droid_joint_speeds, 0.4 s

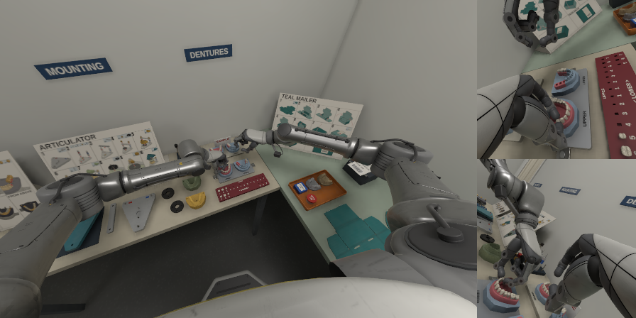R joints 44 57 -55 100 116 -20 -51, 669 -142 982, 25 50 -83, 38 74 56, 6, tips 17 35 123, 19 66 124, 7 47 80, -10 44 71. L joints 57 31 -77 92 53 -40 28, 633 -39 881, -10 -10 -99, -61 79 -2, 0, tips 18 -39 122, 19 -62 124, 7 -47 76, -11 -44 67. Torso joints 830. Base. Head -12 48. Camera 134 -18 1526, 65 -14 -75, -21 -98 0

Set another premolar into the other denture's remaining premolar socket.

[0.00, 0.00, 0.00, 0.00, 0.00, 0.00, 0.00, 0.95, 0.000, 0.000, 0.000, 0.000, 0.000, 0.000, 0.000, 0.000, 0.000, 0.000, 0.000, 0.000, 0.00, 0.00, 0.00, 0.00, 0.00, 0.00, 0.00, 0.97, 0.000, 0.008, 0.000, 0.000, -0.008, 0.000, 0.000, 0.000, 0.003, 0.000, 0.000, 0.008, 0.000, 0.000, 0.000, 0.000, 0.00, 0.00]
